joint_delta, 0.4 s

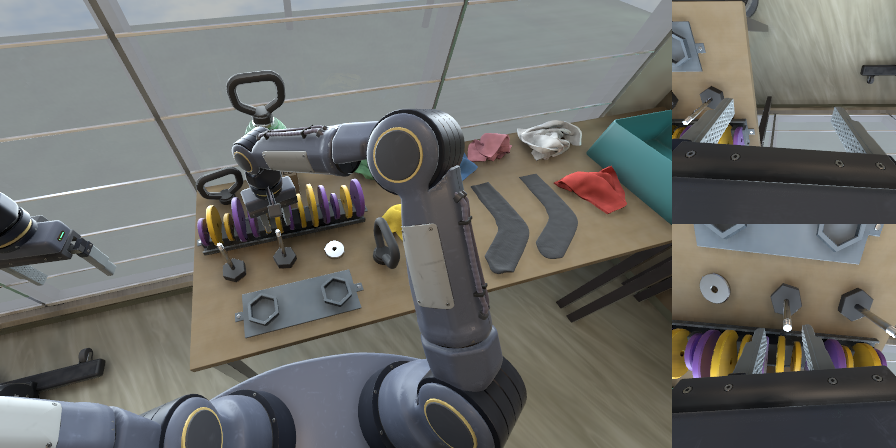R joints -28 53 9 75 -26 67 32, 491 65 188, 0 -1 -100, -28 96 0, 40. L joints 8 4 -19 98 -17 70 -21, 361 426 283, 0 -1 -100, 0 100 -1, 110. Torso joints 531. Base. Camera 46 -9 756, 59 -10 -80, -16 -99 0

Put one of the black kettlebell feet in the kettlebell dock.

R498514499493496489497500 L515505490490504496474500 B500500500
